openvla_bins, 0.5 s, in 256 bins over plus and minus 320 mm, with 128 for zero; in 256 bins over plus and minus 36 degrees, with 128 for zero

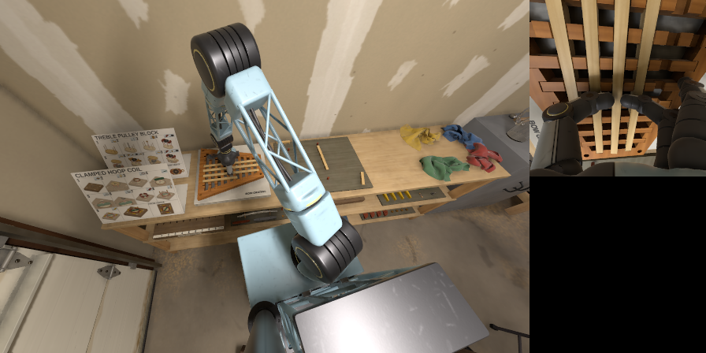R -204 -55 1071, -2 46 89, -14 -88 45, 9, tips 0 -18 158, 30 105 171, 0 14 160, -30 111 168. Base. Head -16 57. Camera 930, 0 -54 -84

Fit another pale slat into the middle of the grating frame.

128 128 128 128 128 128 12 128 127 129 128 128 128 128 129 129 128 127 129 128 128 128 128 128
